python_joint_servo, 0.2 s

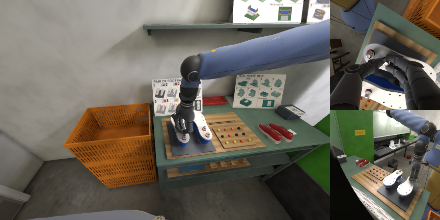R joints 114 12 -105 120 -70 15 145, 561 89 147, 0 0 -100, 61 79 0, 4, tips 0 -16 177, 15 11 178, -15 12 178. Torso joints 662. Base. Camera 136 29 639, 72 29 -64, 37 -93 0
arm.servo_j([1.983, 0.218, -1.827, 2.102, -1.228, 0.264, 2.531])
arm.gripper.move(0.004)
arm.move_thumb(0.000, -0.016, 0.177)
arm.move_index(0.015, 0.011, 0.178)
arm.move_middle(-0.015, 0.012, 0.178)
torso.move(0.662)
base.move(0.000, 0.000, 0.000)

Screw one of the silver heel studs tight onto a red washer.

arm.servo_j([1.998, 0.219, -1.832, 2.102, -1.219, 0.277, 2.496])
arm.gripper.move(0.000)
arm.move_thumb(0.000, -0.014, 0.176)
arm.move_index(0.015, 0.009, 0.177)
arm.move_middle(-0.015, 0.011, 0.177)
torso.move(0.661)
